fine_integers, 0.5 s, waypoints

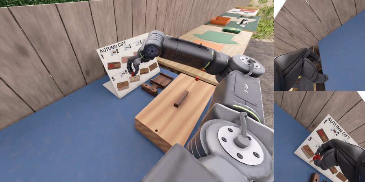R 492 -349 182, 5 0 -100, 100 6 5, 10, tips 13 29 103, 20 52 105, 5 51 104, -9 36 47, -18 35 43. L 282 458 192, 0 0 -100, -92 -40 0, 44, tips 13 -11 105, 17 -67 105, 3 -68 105, -11 -68 102, -24 -70 92. Base. Head -40 43. Camera 115 -54 504, 56 -47 -68, -64 -76 0
49222,-34909,18211,21310,22585,574,997,1274,2934,10334,2012,5237,10474,487,5144,10433,-896,3610,4692,-1833,3468,4317,28224,45764,19185,-26232,17271,28,4432,1272,-1082,10453,1750,-6737,10540,301,-6811,10523,-1070,-6798,10198,-2363,-6995,9208,0,0,0,-7009,7489

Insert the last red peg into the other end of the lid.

49228,-34916,18210,21310,22595,580,0,1504,4553,9688,1816,4163,10087,463,4424,10102,-914,3633,4653,-1766,3378,4378,28228,45753,19186,-26238,17274,21,4456,1282,-1063,10453,1745,-6716,10541,305,-6783,10524,-1068,-6814,10200,-2353,-6995,9208,-4731,-3,1,-7004,7490
